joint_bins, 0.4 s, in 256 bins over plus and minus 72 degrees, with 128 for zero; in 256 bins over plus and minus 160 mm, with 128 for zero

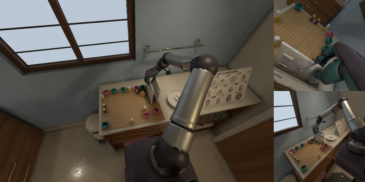R joints 38 60 33 69 8 68 -110, 592 -86 184, 0 0 -100, 1 100 0, 7, tips 15 36 124, 24 58 126, 7 58 125, -10 40 66, -22 39 59. Torso joints 794. Base. Head -11 52. Camera 17 137 852, 60 -12 -79, -20 -98 0

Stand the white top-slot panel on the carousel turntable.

128 128 128 127 128 128 128 0 128 127 128 128 123 128 128 123 128 128 128 128 128 128 128 128 128 128 128 128 128
